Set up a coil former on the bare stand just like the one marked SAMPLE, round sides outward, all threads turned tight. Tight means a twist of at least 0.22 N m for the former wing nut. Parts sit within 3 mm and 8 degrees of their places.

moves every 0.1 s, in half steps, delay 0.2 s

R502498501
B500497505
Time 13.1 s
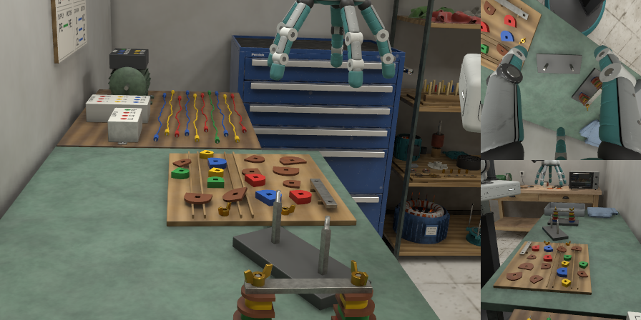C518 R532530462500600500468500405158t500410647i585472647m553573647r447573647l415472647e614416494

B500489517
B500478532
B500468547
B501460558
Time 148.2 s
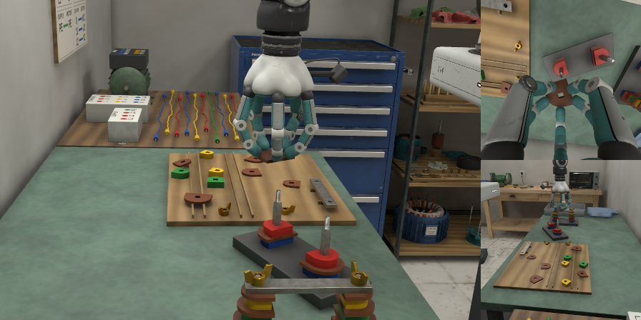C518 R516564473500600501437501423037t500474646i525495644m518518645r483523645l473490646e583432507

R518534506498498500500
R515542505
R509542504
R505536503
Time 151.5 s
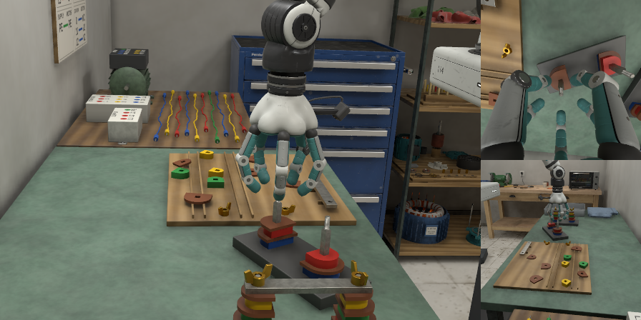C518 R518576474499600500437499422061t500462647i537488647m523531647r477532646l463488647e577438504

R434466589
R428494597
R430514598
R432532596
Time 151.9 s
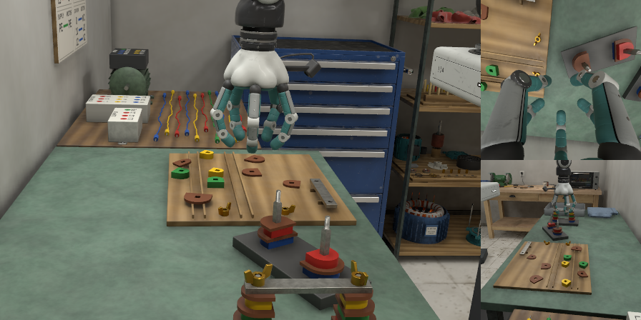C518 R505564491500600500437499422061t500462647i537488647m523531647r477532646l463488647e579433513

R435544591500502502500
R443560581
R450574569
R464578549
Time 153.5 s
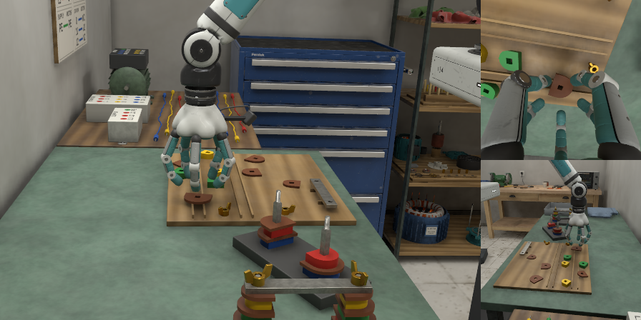C518 R483596520500600500436500423061t500462647i537488647m523531647r477532646l463488647e553458526

R502522501
R502516501
R502508501
R502502501
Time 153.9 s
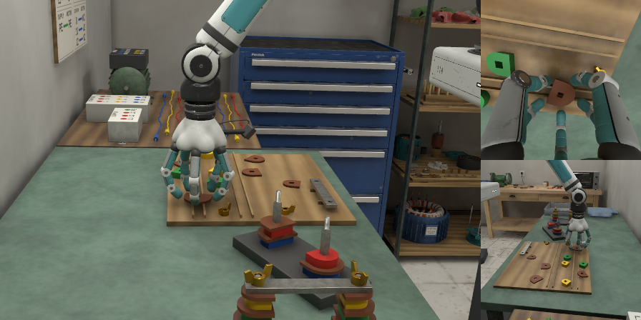C518 R483602520500600500436500423061t500462647i537488647m523531647r477532646l463488647e551462525

Rt500502500i497501500m499498500r500499500l502501500
Rt500505500i494502500m497495500r502496500l505502500
Rt500505500
Rt500505500i494502500m497495500r503496500l505502500
Rt500505500i494502500m497495500r503496500l505502500
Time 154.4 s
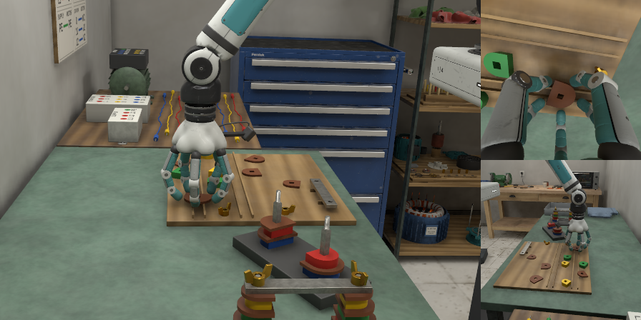C518 R483603520500600500436500423058t500464647i535488647m522530647r478531646l465489647e550463525

Rt500505500i494502500m497495500l505502500
Rt500505500i499501499m496495500r500501500l505502500
Rt500503499i494502498m497496498r503497499l504501498
Rt500505497i490503495m495493495r506492496l508502496
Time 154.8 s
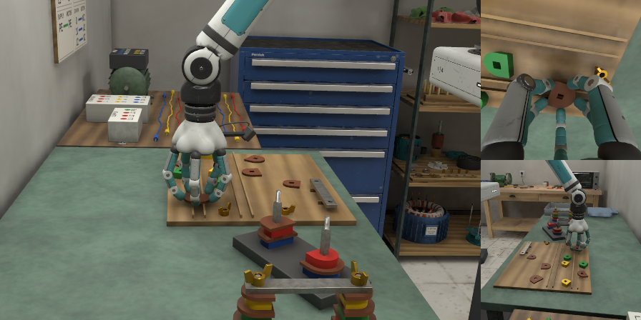C518 R483603520500600500436500423047t500470647i529490648m519525647r480527647l470490647e550463525

hold
Ri492503497m496494497r504494497l505503498
Ri493503498m496495498l506504498
Rt500503499i492503497m495494498r504494498l507504497
R502502501t500504498i491503496m495493497r505493497l509504496
R502500501t500505498i490504495m494492496r506492496
R502498501t500506498i489504495m493491496r507491496l511505495
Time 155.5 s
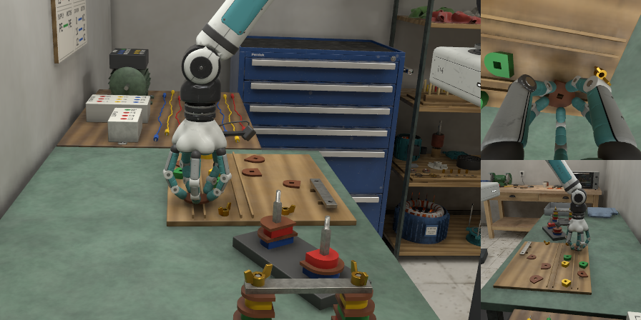C518 R483602520500600500436500423040t500474645i525491646m516522645r482524645l473489646e551463525

R502496501t500507497i487505494m493490494r507490495l512506494
R502492501m492489494r508489495
R500490502
R500486502
R502480501
R502472501
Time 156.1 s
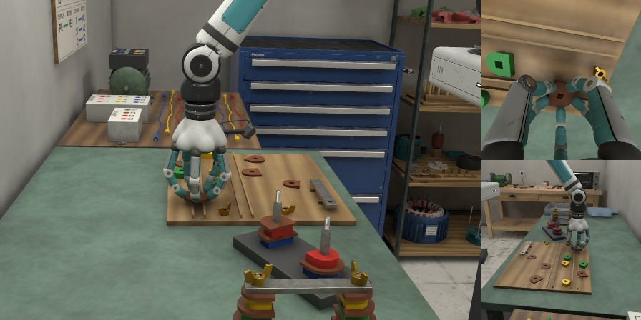C518 R483601520500600500436500423040t500474645i525492646m516523646r482524646l475488645e551462525

R502468501
R500464502
R500468502
R502480501
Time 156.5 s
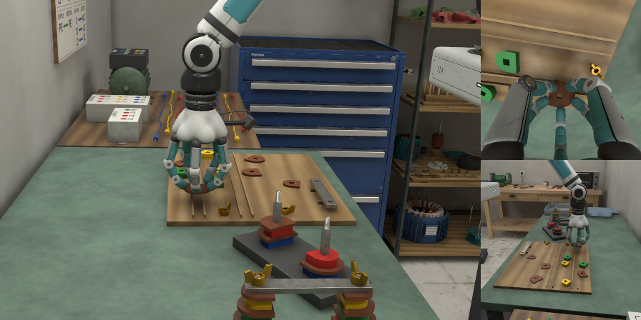C518 R483596520500600500436500423040t500474645i525492646m516523646r482524646l475488645e553459526

R502492501
hold
hold
R504482499500498500500
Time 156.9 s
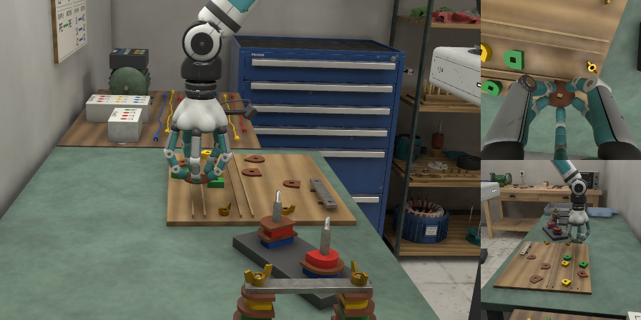C518 R483592520500600500436500423040t500474645i525492646m516523646r482524646l475488645e555456526

R505462497500496500500
R514438482500492500500
R527422465500488500500
R539418446500482500500
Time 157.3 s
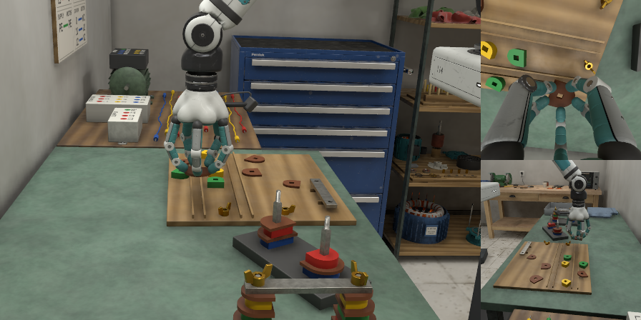C518 R484586520500600500438500422040t500474645i525492646m516523646r482524646l475488645e556453526

R550426431500478498500
R557442419498476499500
R562456414498476499500
R564470411500474500500
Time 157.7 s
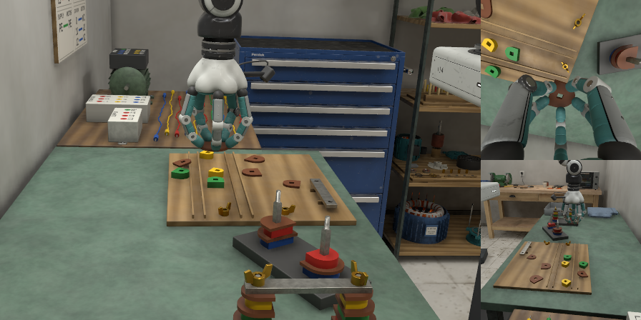C518 R493570506500600500450500414040t500474645i525492646m516523646r482524646l475488645e567441521

R565480409500472500500
R567490407498472499500
R567494407498474499500
R567498407498474499500
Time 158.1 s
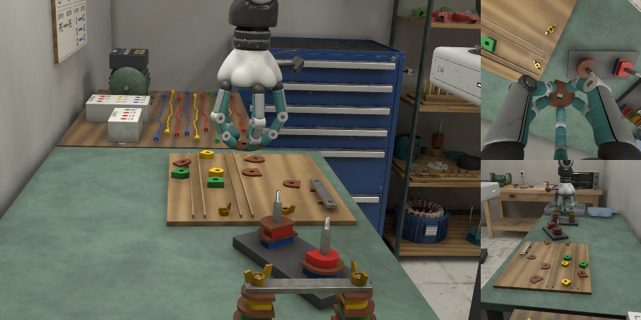C518 R507564486500600500468500405040t500474645i525492646m516523646r482524646l475488645e578434513

R567498407498474499500
R567498407498476499500
R565498409498480499500
R558498423498486500500
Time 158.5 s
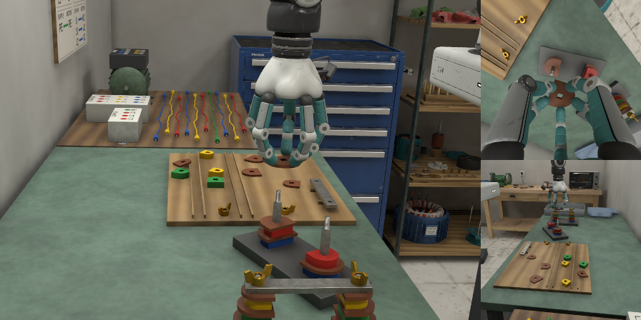C518 R521564464500600499488499401040t500474645i525492646m516523646r482524646l475488645e584432505

R545498438500490500500
R530498460500494498500
R518498479498496499500
R509498494
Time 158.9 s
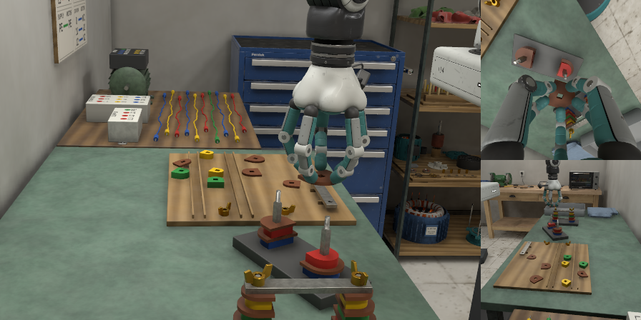C518 R532564448501600499498499400040t500474645i525492646m516523646r482524646l475488645e589432498

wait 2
R500498502
hold
R505508505
R509526514
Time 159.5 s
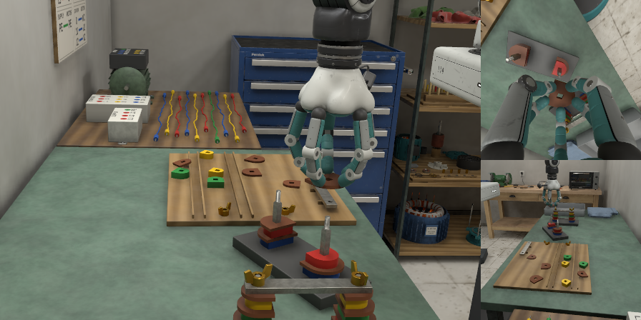C518 R534564446501600498499498400040t500474645i525492646m516523646r482524646l475488645e590432497

R512540516502502500500
R509542512
R506538507
R503532503
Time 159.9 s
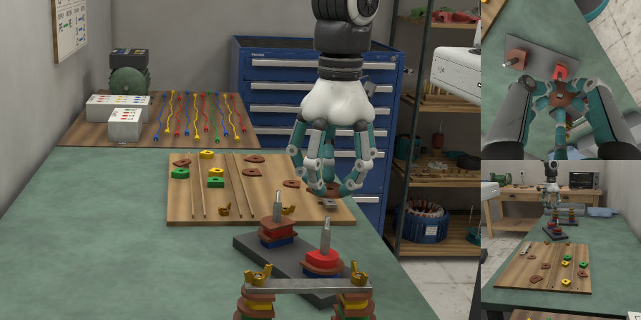C518 R535570448501600499498499400040t500474645i525492646m516523646r482524646l475488645e588434496

R502526501
R502522501
R500520502
R501520504
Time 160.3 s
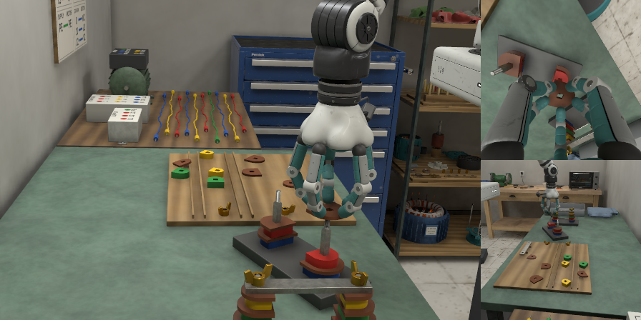C518 R536577449502600499498499400040t500474645i525492646m516523646r482524646l475488645e585437493

R503520503
R502522501500500502500
R502524501
R502526501
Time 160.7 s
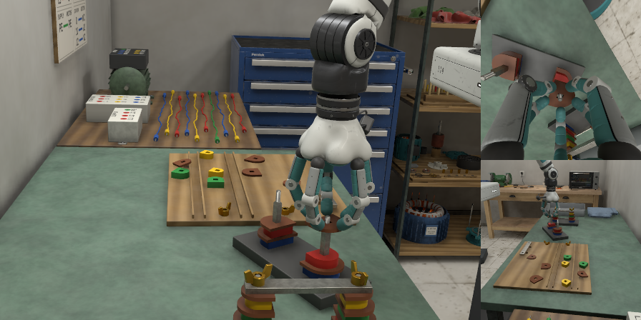C518 R536582449501600499498499400040t500474645i525492646m516523646r482524646l475488645e583440491

R500528502
R503530503
R503524503
R502516501
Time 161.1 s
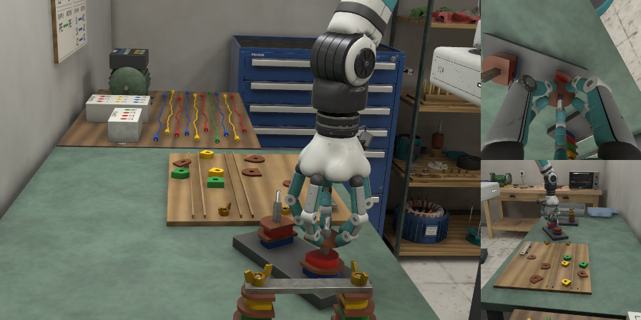C518 R535589449501600500498500400040t500474645i525492646m516523646r482524646l475488645e580443488

R500508502t500505498i489503495m494491495r507491495l508506496
Rt500497500i498500498m499498498r502498498l500504499
Rt500489501i509497500m505506500r497505500l491500501
R502496501t500486502i513496501m507509501r495508501l487499502
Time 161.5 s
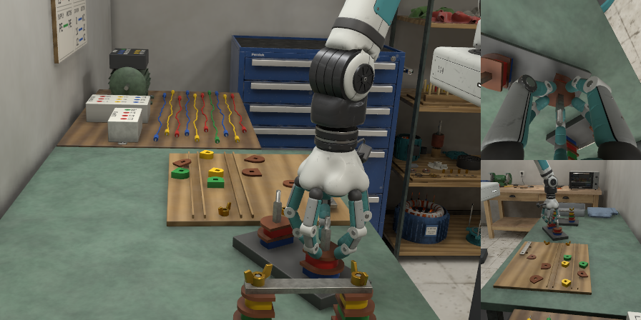C518 R535593449501600499498499400040t500474645i525492646m516523646r482524646l475488645e578446487

Rm507510502r494508502l488499502
Rm504506501r497505501l493499501
hold
Rl499500500
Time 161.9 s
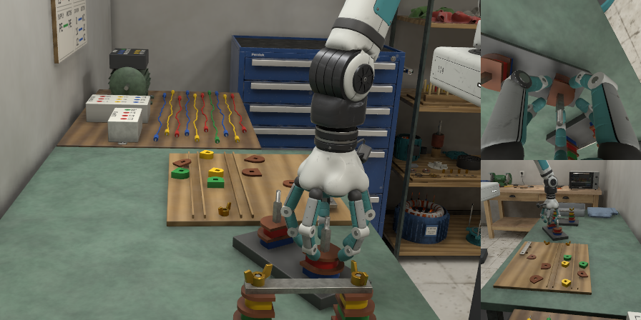C518 R536593449501600499498499400059t500462647i535489646m522530646r478530647l465488647e578446487

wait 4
R503498503
hold
hold
hold
R500480502
R500458502t500502500i499500500m499499500r501498500l502501500
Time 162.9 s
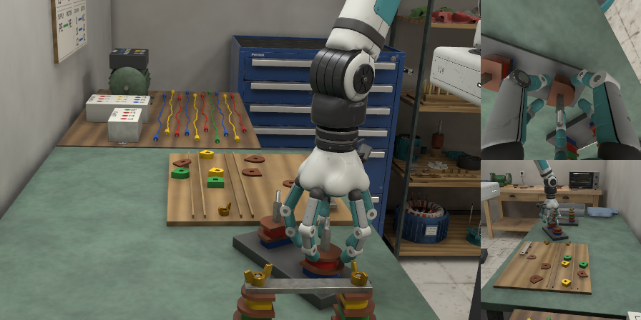C518 R536593449501600499498499400064t500460647i538488646m523533647r477532647l462488647e578446487

R502428501t500506500i496501500m497496500r503495500l505502500
R499406506
R486398528t500506500i496501500m497496500r503495500l505501500
R471406554500502500500t500504500i496501500m497496500r503496500l505501500
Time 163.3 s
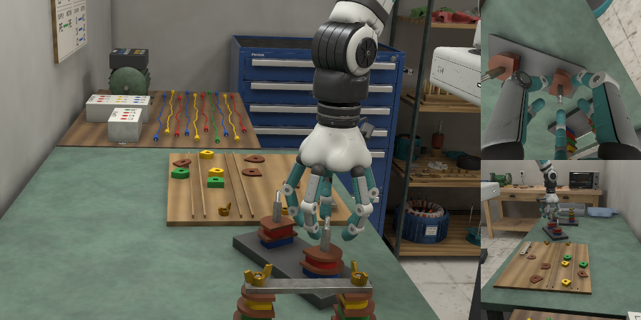C518 R536582449500600499498499400057t500464647i536488646m522531647r479530647l465489647e582440490

R455436582500504498500i496501500m497496500
R445466599500504498500t500502499i498501499m499498499r502497499l503501499
R440486606502504500500t500501500i497501500m499499500r500499500l501500500
R440496606502506501500
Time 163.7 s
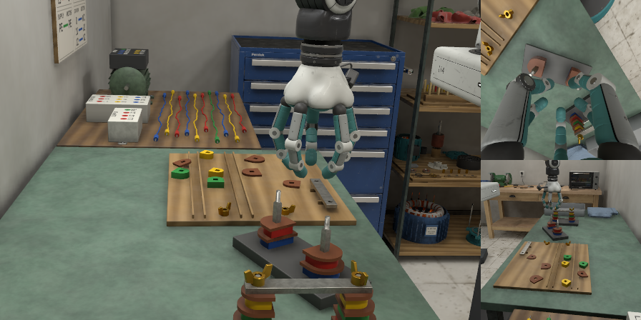C518 R528565463501600499496499400047t500469647i531490646m519526647r482525647l470490647e588431502

R439498609
R439498609500504502500
R441500608500506500500
R441500608502506500500
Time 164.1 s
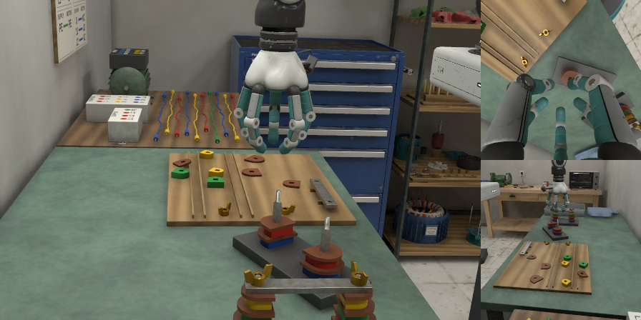C518 R514564486501600499493499400046t500469647i529490646m518526647r481525647l470490647e583430512

R439498609502506501500
R439498609502506501500
R441498608502506501500
R441502608500506502500
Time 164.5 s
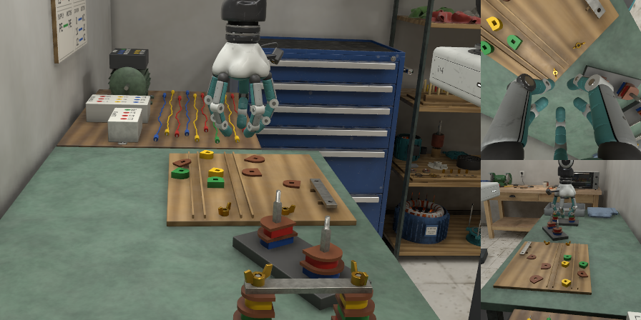C518 R500564509501600499488499401046t500470647i529490646m518526647r481525647l470490647e576433521

R441510608500506502500
R440520606502506501500
R443534601
R446550597500504502500
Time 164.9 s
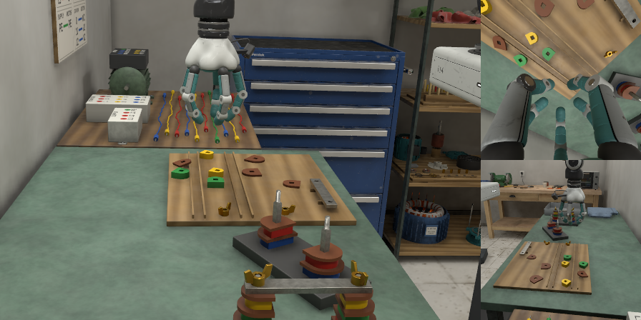C518 R487566533500600499484499401046t500470647i529490646m518526647r481525647l470490647e568439531

R454566585500504502500
R461578573500504502500
R472580549500504502500
R486572528
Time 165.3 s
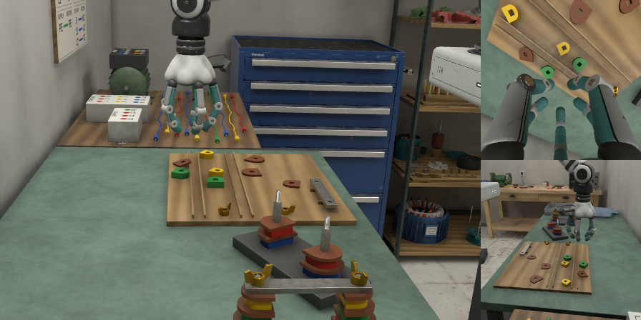C518 R475578553501600499481499402046t500470647i529490646m518526647r481525647l470490647e557453541

R494550512
R499528502
R502510500
hold
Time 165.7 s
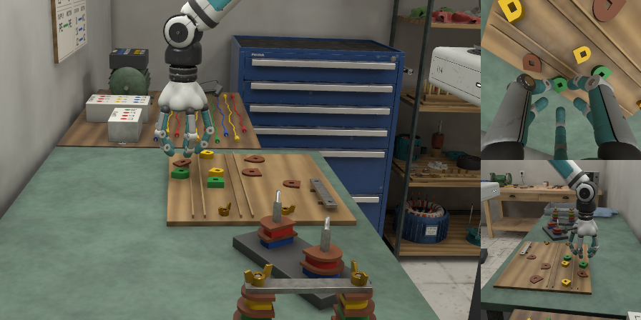C518 R472592559500600499480499402046t500470647i529490646m518526647r481525647l470490647e551465545

hold
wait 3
R501498498
hold
hold
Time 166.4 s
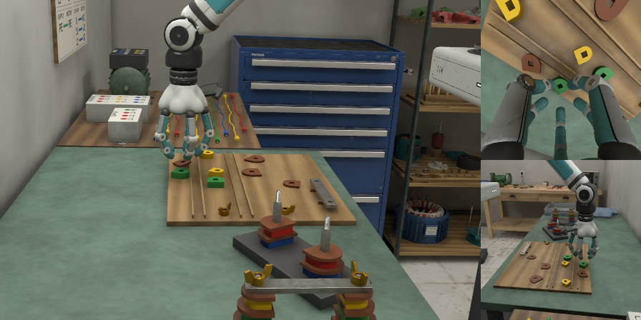C518 R472593559500600499480499402046t500470647i529490646m518526647r481525647l470490647e550466545

hold
R502514500500502500500
R502528500
R502534500
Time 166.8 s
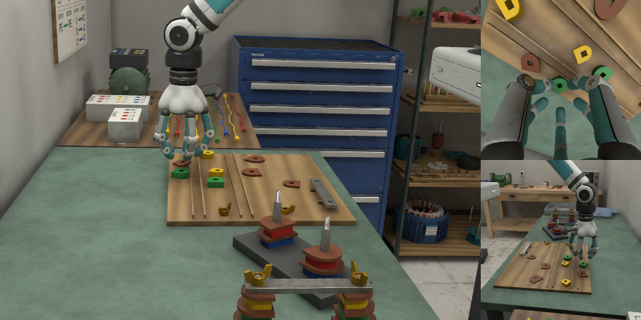C518 R472593558500600499479499402046t500470647i529490646m518526647r481525647l470490647e550466545

R500532500
R502528501
R502522501
R502516501
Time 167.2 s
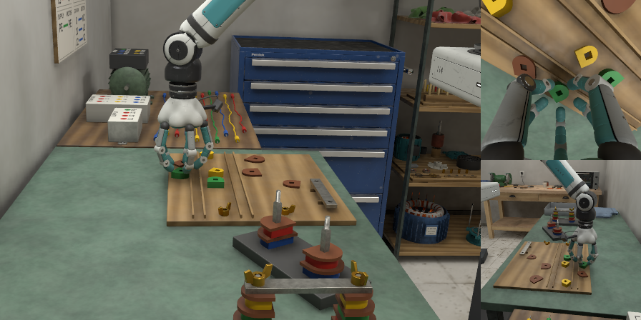C518 R472601558500600499479499402046t500470647i529490646m518526647r481525647l470490647e548471545

R502508500
R502502500
hold
Rt500502500i499500500m499499500r502498500l502501500
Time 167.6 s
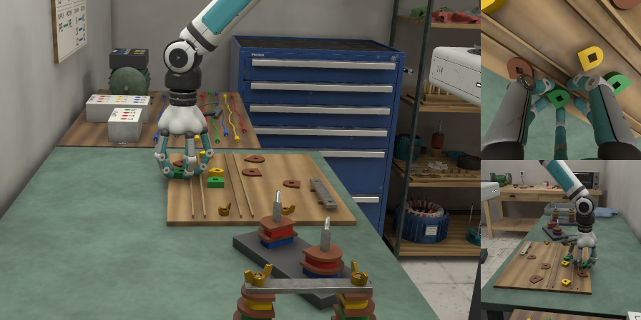C518 R472604558500600499479499402046t500470647i529490646m518526647r481525647l470490647e547473545

Rt500505500i496501500m497496500r504496500l505502500
Rt500505500r504496500l505502500
Rt500505500i496502500m497496500r504495500l505502500
Rt500501500i496502500m497496500r501499500l505502500
Ri495502500m497496500r500499499l506502500
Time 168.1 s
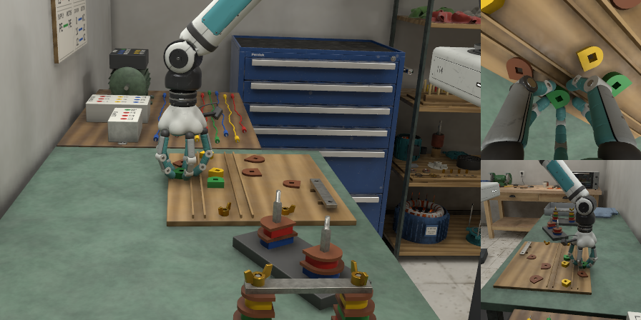C518 R472604558500600499479499402038t500473647i526491646m516523647r484522647l474491647e547473545

Ri500500499m497496500l501500499
Ri501500499m497495500
Rt500503498i495501498m499497498r503496498l506502497
Rt500508497i489504496m496493496r506491496l513504495
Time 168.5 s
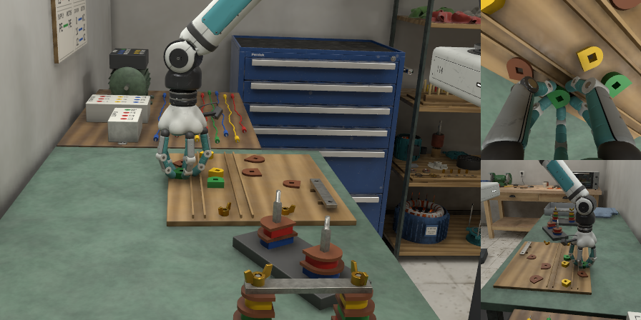C518 R472604558500600499479499402035t500474647i525492647m513519647r484522647l476493648e547473545

Rt500512495i484505493m492489492r509487493l518506492
Rt500512495i484505493m491488492r509486493l518506492
hold
Ri488504495m491488492
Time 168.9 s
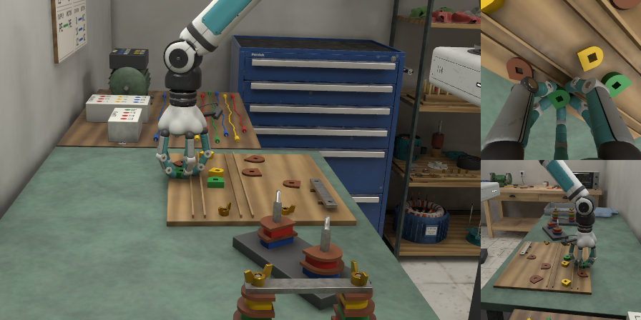C518 R472604558500600499479499402032t500475647i523493646m513517646r486521646l477493647e547473545

hold
R502496500
R502488500
R502480500
R502474501
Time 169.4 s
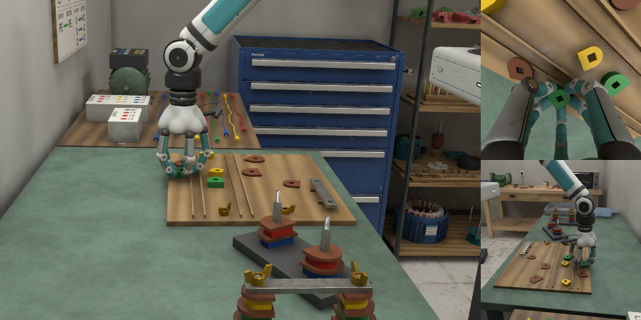C518 R472604558500600499479500402031t500475647i521493646m513517646r486520646l478493647e547473545

R502470501t500512494i490503495m490489492r506486493l517505491
R502468501
R500468500
R502472500
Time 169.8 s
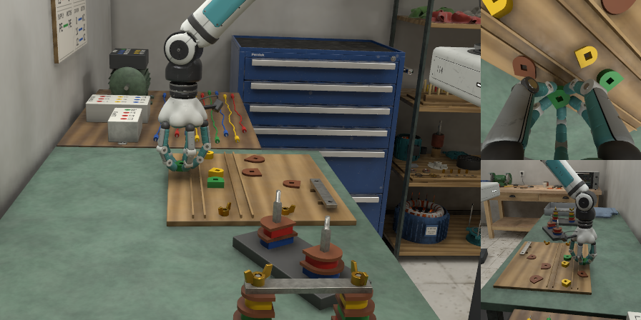C518 R472599558500600499479499402031t500475647i520493646m513517646r486520646l478493647e548470545

R502482500
hold
hold
hold
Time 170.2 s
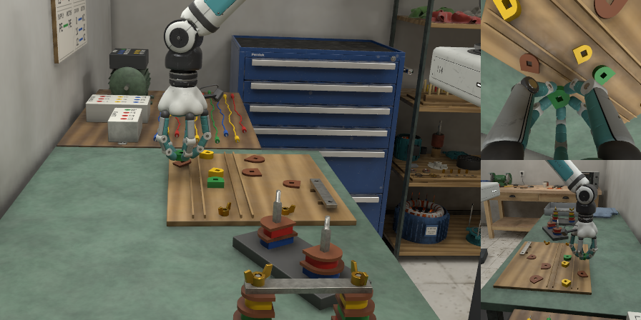C518 R472594558500600499479499402031t500475647i521493646m512517646r486520646l478493647e550466545

R504480499500502500500
R507458494500504500500
R513430478500506500500
R524412460500508500500
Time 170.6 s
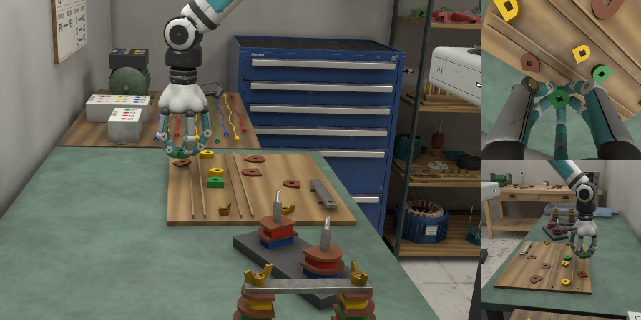C518 R472591558500600499478499403031t500475647i521493646m512517646r486520646l478493647e550465545

R537410438500510500500i489502496m490489493l517507491
R549420421502514500500
R556436405501516498500
R560452396500516498500
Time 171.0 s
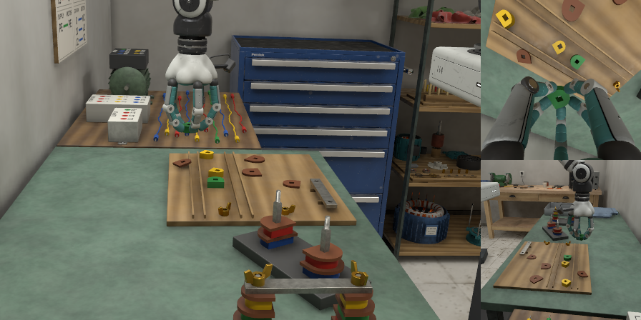C518 R478573547499600500471500404031t500475647i521493646m512517646r486520646l478493647e558451540

R563472393500518498500
R565484392500518498500
R565492391500518500500
R565496391498520500500
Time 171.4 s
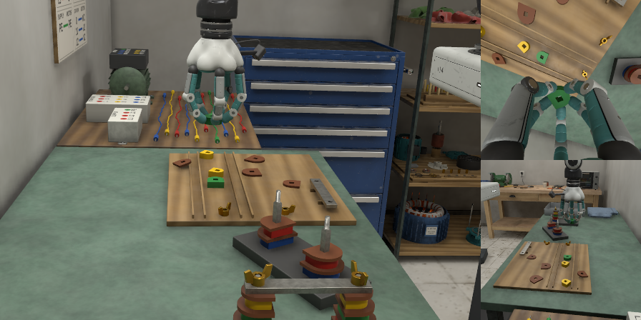C518 R491565524500600501459501409031t500475647i521493646m512517646r486520647l478493647e569438529

R567500390498520499500
R565500391500518498500
R565498391500518498500
R565498391498518499500i490501495r507485492
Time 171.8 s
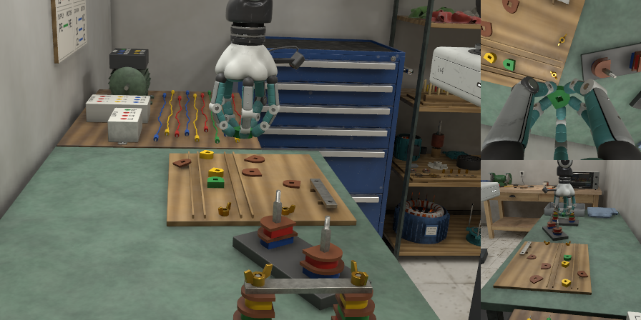C518 R506564500500600501446501416031t500475647i521493646m512517646r486520647l478493647e577433519

R565498391498518500500
R565498391500516500500
R565498392500514498500
R562498397498512499500
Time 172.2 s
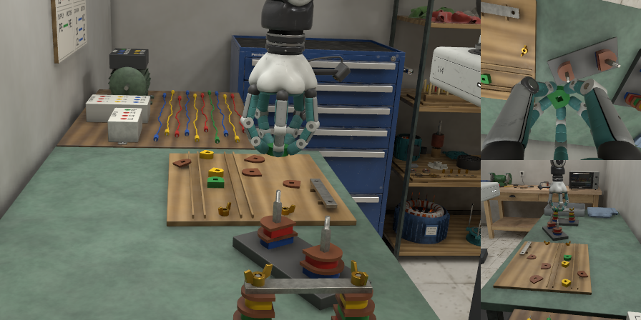C518 R520564475500600502435501424031t500475647i521493646m512517646r486520646l478493647e584431509

R555498409498510499500
R544500426498508499500
R528500452
R515498476498502500500
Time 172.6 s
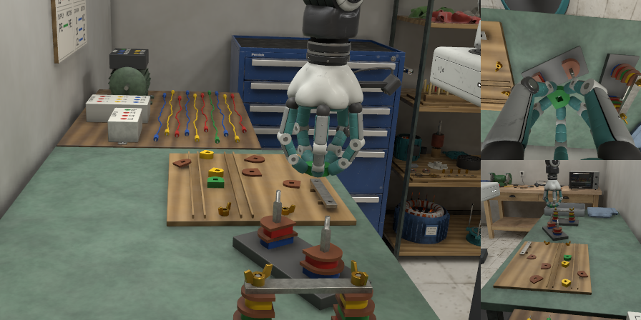C518 R532564453501600502428502430031t500475647i521493646m512517646r486520646l478493647e589431500

R508496492
hold
hold
hold
